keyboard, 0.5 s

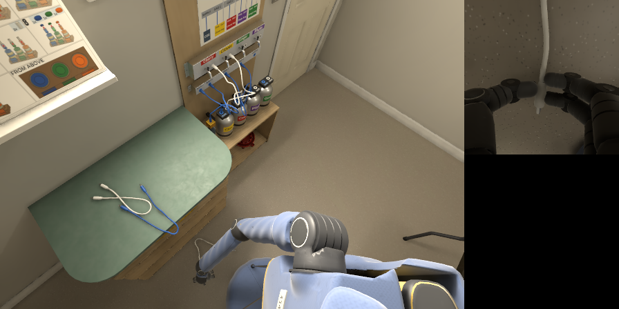R -107 1899 18, 0 100 1, 96 0 29, 7, tips 0 -16 158, 15 12 160, -15 14 160. Base. Camera 1950, 4 88 48, 100 -5 0

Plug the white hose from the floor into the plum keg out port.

> d27 r106 w49 k4 e14 j9 x7 thumb 0 3 -2 index 0 -3 -2 middle 0 -3 -2
